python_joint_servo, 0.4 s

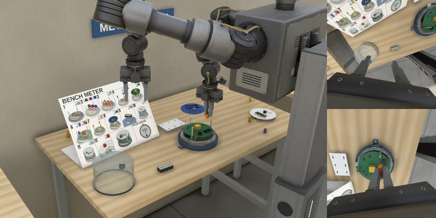R joints 84 -1 -115 112 -69 -14 105, 353 -30 146, -1 -1 -100, -99 -12 1, 11. L joints 120 48 -128 125 -67 7 -63, 431 341 317, 0 0 -100, -71 -71 0, 60. Torso joints 925. Base. Camera -520 1221 893, 61 -66 -43, -73 -68 1
right.servo_j([1.471, -0.020, -2.011, 1.956, -1.204, -0.240, 1.835])
right.gripper.move(0.011)
left.servo_j([2.095, 0.840, -2.237, 2.186, -1.168, 0.130, -1.099])
left.gripper.move(0.060)
torso.move(0.925)
base.move(0.000, 0.000, 0.000)

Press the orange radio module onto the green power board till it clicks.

right.servo_j([1.354, -0.056, -2.052, 1.836, -1.176, -0.313, 2.032])
right.gripper.move(0.000)
left.servo_j([2.093, 0.843, -2.239, 2.186, -1.167, 0.128, -1.101])
torso.move(0.926)
